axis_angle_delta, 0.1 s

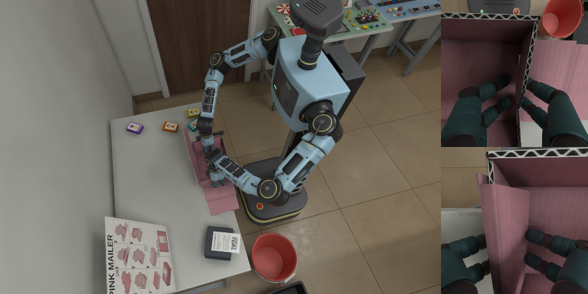R 426 -96 809, 0 -6 -100, 0 100 -6, 24, tips 19 -20 109, 19 20 109, -19 21 110, -19 -20 109. L 427 112 820, -1 0 -100, -1 100 0, 12, tips 18 14 130, 19 -15 131, -19 -14 130, -19 14 130. Base. Camera 541 646 2016, -13 -51 -85, -97 26 -1

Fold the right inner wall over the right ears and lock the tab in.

right position: 0.0 0.0 0.0; gripper: 2.3; thumb: 0.0 0.0 0.0; index: 0.0 0.0 0.0; middle: 0.0 0.0 0.0; ring: 0.0 0.1 0.0
left position: 0.0 0.0 0.4; rotation: -0.22 0.98 0.02 1.0; gripper: 1.6; thumb: 0.0 0.2 0.1; index: 0.0 -0.1 0.0; middle: 0.0 -0.2 0.1; ring: 0.0 0.2 0.0
base: 0.0 0.0 0.0
